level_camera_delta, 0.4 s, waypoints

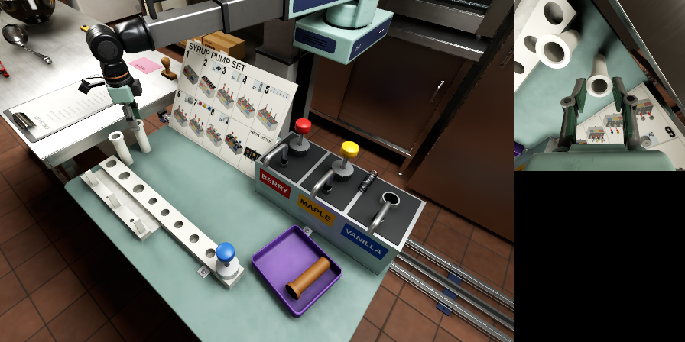R -354 518 656, 0 100 1, -17 0 99, 38. Base. Camera 634, 1 75 66, 100 -2 0

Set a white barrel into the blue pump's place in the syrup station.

R513442494500499501494
